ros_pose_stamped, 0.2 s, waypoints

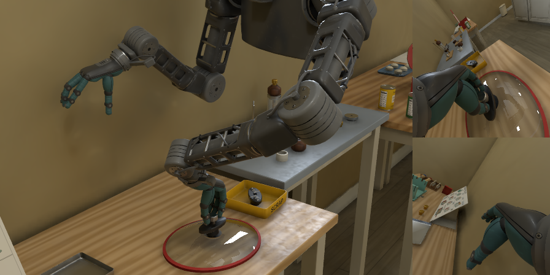R 523 -172 1144, 34 -1 -94, 94 0 34, 96, tips 15 -12 123, 21 106 124, 4 106 125, -13 107 122. L 307 94 886, 0 0 -100, 91 41 1, 33, tips 15 -23 125, 22 -70 126, 4 -70 125, -12 -71 122. Base. Camera 995 1214 1622, -48 -80 -37, -86 52 0
right_pose: {position: {x: 0.5228, y: -0.1722, z: 1.1443}, orientation: {x: 0.698, y: 0.695, z: 0.118, w: 0.125}}
right_gripper: {position: 0.0960}
right_thumb: {thumb_x: 0.0149, thumb_y: -0.0120, thumb_z: 0.1231}
right_index: {index_x: 0.0211, index_y: 0.1056, index_z: 0.1242}
right_middle: {middle_x: 0.0039, middle_y: 0.1063, middle_z: 0.1253}
right_ring: {ring_x: -0.0125, ring_y: 0.1067, ring_z: 0.1216}
left_pose: {position: {x: 0.3069, y: 0.0942, z: 0.8856}, orientation: {x: 0.543, y: 0.839, z: 0.003, w: 0.001}}
left_gripper: {position: 0.0325}
left_thumb: {thumb_x: 0.0152, thumb_y: -0.0229, thumb_z: 0.1246}
left_index: {index_x: 0.0215, index_y: -0.0705, index_z: 0.1256}
left_middle: {middle_x: 0.0037, middle_y: -0.0704, middle_z: 0.1253}
left_ring: {ring_x: -0.0121, ring_y: -0.0710, ring_z: 0.1220}
base: {forward: 0.0000, left: 0.0000, turn_left: 0.000}

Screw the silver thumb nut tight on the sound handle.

right_pose: {position: {x: 0.5226, y: -0.1721, z: 1.1445}, orientation: {x: 0.698, y: 0.695, z: 0.118, w: 0.126}}
left_pose: {position: {x: 0.3059, y: 0.0941, z: 0.8856}, orientation: {x: 0.324, y: 0.946, z: 0.000, w: 0.002}}
left_gripper: {position: 0.0329}
left_thumb: {thumb_x: 0.0154, thumb_y: -0.0230, thumb_z: 0.1246}
left_index: {index_x: 0.0215, index_y: -0.0704, index_z: 0.1256}
left_middle: {middle_x: 0.0037, middle_y: -0.0703, middle_z: 0.1252}
left_ring: {ring_x: -0.0121, ring_y: -0.0711, ring_z: 0.1220}
base: {forward: -0.0001, left: 0.0000, turn_left: 0.000}
